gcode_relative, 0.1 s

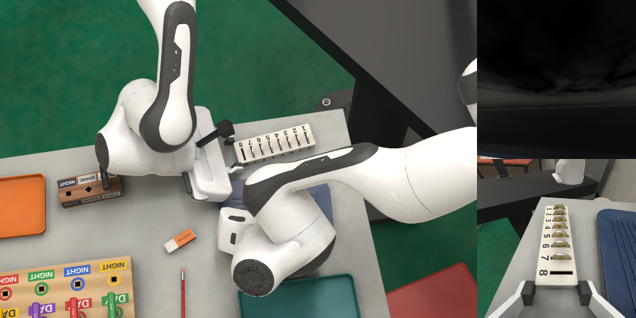R 539 24 22, -76 38 -53, 44 90 0, 49. L 566 183 21, -53 -40 -74, 60 -80 0, 25. Camera 938 588 1465, -25 -34 -90, -75 66 -4

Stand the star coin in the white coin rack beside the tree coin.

T1 G91 G1 X0.0 Y0.0 Z0.0 A0.0 B0.0 C0.0 S41.3
T2 G91 G1 X-0.3 Y0.5 Z9.3 A1.8 B-2.1 C0.4 S19.6
